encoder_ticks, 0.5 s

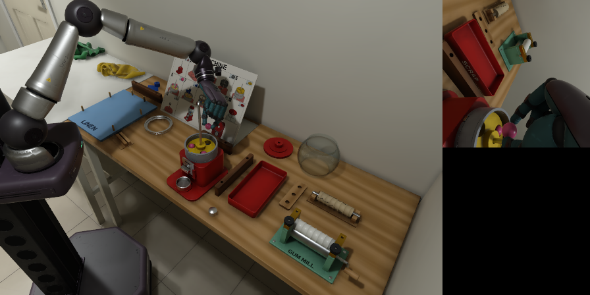R joints -44 51 -38 72 -20 72 59, 585 65 204, -39 -38 -84, 69 -73 1, 10, tips 15 28 125, 15 62 126, 6 44 73, -10 41 65, -22 39 58. Torso joints 686. Base. Camera 485 -736 823, 13 73 -67, 99 -17 0
1545,2627,1616,2870,1818,2872,2722,10,15,28,125,15,62,126,6,44,73,-10,41,65,-22,39,58,686,0,0,2048

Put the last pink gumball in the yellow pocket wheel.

1572,2694,1627,2856,1847,2886,2760,7,15,30,125,15,60,125,6,44,73,-10,41,65,-21,39,58,686,0,0,2048
